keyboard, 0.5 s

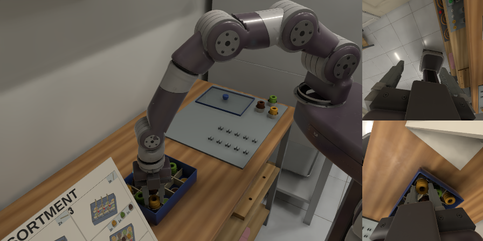R -75 659 587, 0 100 0, -98 0 -18, 30. L 202 460 177, 0 100 0, -40 0 91, 94. Base. Camera 727, 0 56 83, 100 0 0

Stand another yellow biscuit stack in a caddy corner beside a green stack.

R> d1 f19 x6
